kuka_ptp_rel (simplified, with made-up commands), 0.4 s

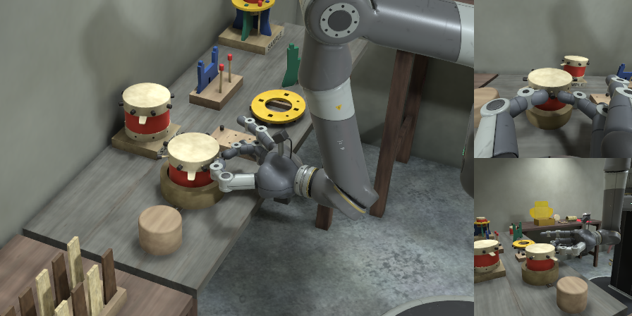R joints -23 68 -4 128 72 -121 142, 619 48 97, 98 -17 -8, -17 -99 0, 15, tips 0 -20 157, 30 104 172, 0 18 160, -30 104 172. Torso joints 685. Camera 208 1260 1021, 24 -78 -58, -95 -32 3

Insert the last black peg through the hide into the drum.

PTP_REL {A1 -1.00, A2 -0.45, A3 0.32, A4 2.42, A5 2.23, A6 -1.52, A7 0.68}
GRIP(14.8)
SET_index({index_x 0.0, index_y 11.6, index_z -9.1})
SET_ring({ring_x 0.0, ring_y 10.5, ring_z -8.6})
